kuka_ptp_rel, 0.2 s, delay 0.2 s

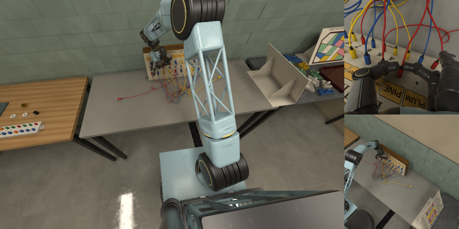R joints -10 40 9 84 -31 54 -66, 844 137 160, 19 -27 -94, -16 94 -30, 5, tips 0 -17 157, 30 102 173, 0 12 159, -30 103 172. Torso joints 495. Base. Camera 7 193 781, 52 -8 -85, -14 -99 0

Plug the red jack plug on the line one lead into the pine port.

PTP_REL {A1 -0.07, A2 -0.04, A3 0.03, A4 -0.09, A5 0.04, A6 0.16, A7 0.01}
GRIP(30.1)
SET_thumb({thumb_x 0.0, thumb_y -0.9, thumb_z -1.1})
SET_index({index_x 0.0, index_y 5.9, index_z -5.6})
SET_middle({middle_x 0.0, middle_y 0.1, middle_z 0.4})
SET_ring({ring_x 0.0, ring_y 2.9, ring_z -1.7})
